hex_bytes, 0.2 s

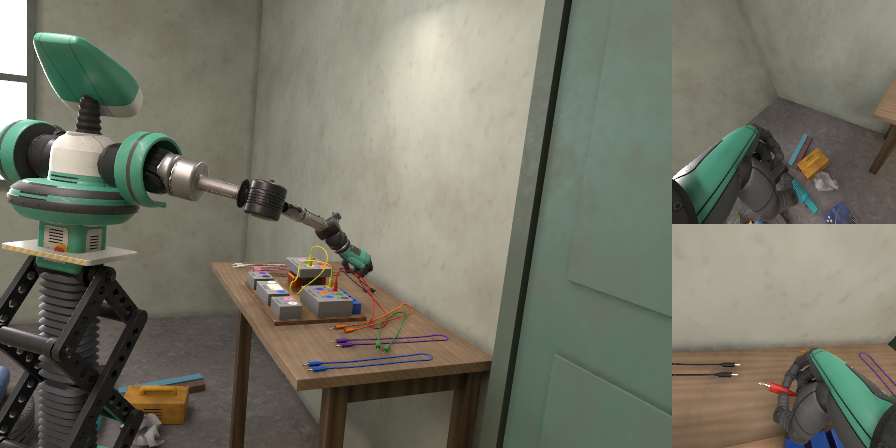R 113 447 1737, 4 88 47, 100 0 -8, 0, tips 17 36 106, 19 56 107, 6 45 63, -10 43 56, -22 42 51. L -863 267 1970, 30 95 -2, -8 0 -100, 10, tips 18 -29 106, 18 -64 108, 6 -43 74, -10 -40 66, -21 -39 60. Base. Camera 545, 2 16 99, 100 -9 0

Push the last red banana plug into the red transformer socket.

8857AB76B7F36E478EFFF800800800800800800800800800800800800800800800800800800800800800E54800800800800800800800800800800800800800800800800800800
